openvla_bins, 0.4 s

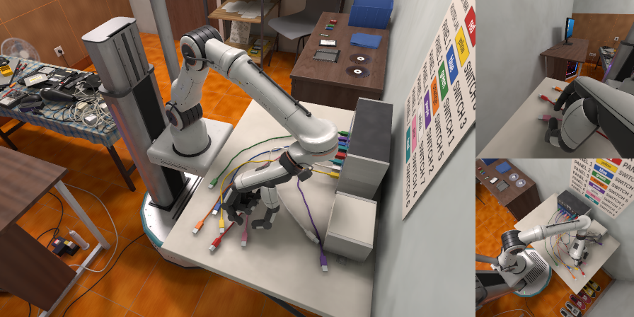R 25 180 744, -12 95 29, -95 -19 24, 8, tips 25 46 155, 25 88 157, 9 62 105, -14 57 94, -30 55 85. Base. Camera 698, -5 -68 -73

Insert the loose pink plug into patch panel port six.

128 131 131 128 128 128 15 128 128 128 128 128 128 128 128 128 128 128 128 128 128 128 128 128 128
